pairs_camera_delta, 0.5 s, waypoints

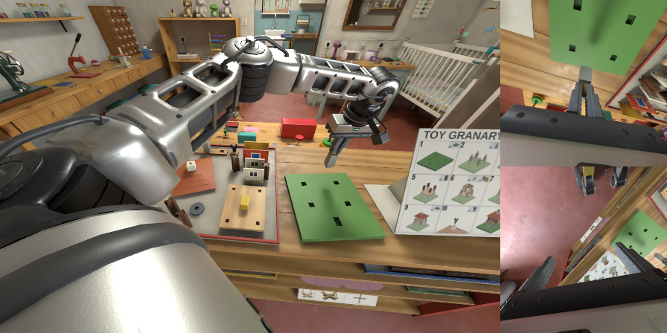R 362 74 59, 0 73 68, -73 -47 50, 110. L 272 -55 531, -1 57 82, -100 2 -2, 8. Base. Head 43 43. Camera 480, 0 -73 -68

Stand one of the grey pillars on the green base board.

L: position x=+45 y=+38 z=+11 rotation rx=-0.1 ry=-0.6 rz=-0.6 grip=-8 | base forward=+0 left=+0 turn_left=+0.0
